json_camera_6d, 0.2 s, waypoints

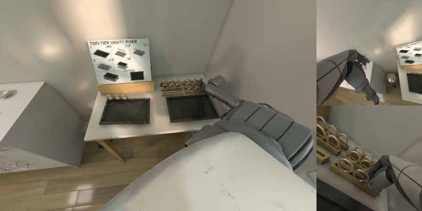R 364 -142 985, -1 49 87, -10 -87 49, 2, tips 17 42 134, 25 60 135, 7 60 135, -11 55 132. L -480 -311 133, 0 61 79, 61 63 -48, 104, tips 9 10 133, 25 -112 135, 6 -113 135, -11 -113 131. Base. Head -38 52. Camera 1623, 0 -61 -79
{"right": {"position": [0.364, -0.142, 0.985], "rotation": [-0.995, 0.080, -0.058, -0.098, -0.868, 0.487], "gripper": 0.002, "thumb": [0.017, 0.042, 0.134], "index": [0.025, 0.060, 0.135], "middle": [0.007, 0.060, 0.135], "ring": [-0.011, 0.055, 0.132]}, "left": {"position": [-0.480, -0.311, 0.133], "rotation": [0.791, -0.484, 0.373, 0.611, 0.627, -0.483], "gripper": 0.104, "thumb": [0.009, 0.010, 0.133], "index": [0.025, -0.112, 0.135], "middle": [0.006, -0.113, 0.135], "ring": [-0.011, -0.113, 0.131]}, "base": [0.000, 0.000, 0.000], "head": [-0.657, 0.915]}

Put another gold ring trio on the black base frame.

{"right": {"position": [0.363, -0.146, 0.981], "rotation": [-0.995, 0.080, -0.058, -0.098, -0.868, 0.487], "gripper": 0.000, "thumb": [0.018, 0.054, 0.130], "index": [0.024, 0.053, 0.132], "middle": [0.006, 0.056, 0.133], "ring": [-0.011, 0.055, 0.132]}, "left": {"position": [-0.480, -0.311, 0.133], "rotation": [0.791, -0.485, 0.373, 0.612, 0.628, -0.482], "gripper": 0.104, "thumb": [0.009, 0.010, 0.133], "index": [0.025, -0.112, 0.135], "middle": [0.006, -0.113, 0.135], "ring": [-0.011, -0.113, 0.131]}, "base": [0.000, 0.000, 0.000], "head": [-0.657, 0.914]}
